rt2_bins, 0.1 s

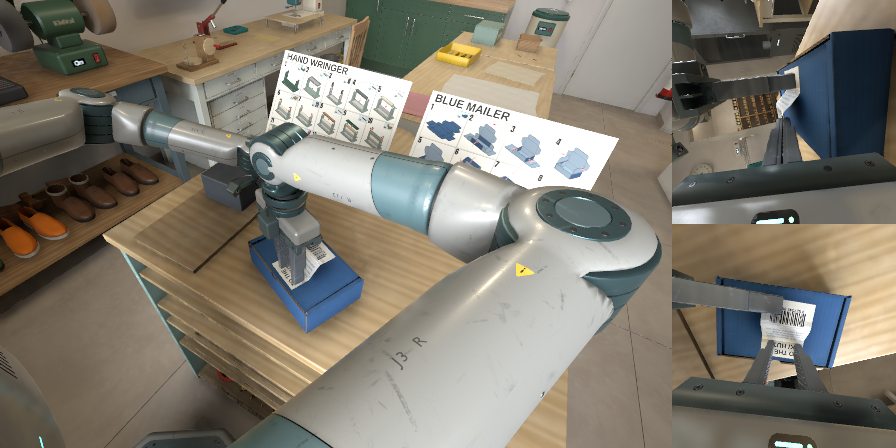R 494 0 75, 2 0 -100, -21 -98 0, 37. L 572 10 94, -20 -94 -26, 6 26 -96, 0. Base. Camera 232 -298 576, 58 44 -69, 65 -76 6

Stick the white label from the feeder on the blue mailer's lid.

0 128 128 128 128 128 128 180 128 128 128 128 128 128 255 128 128 128
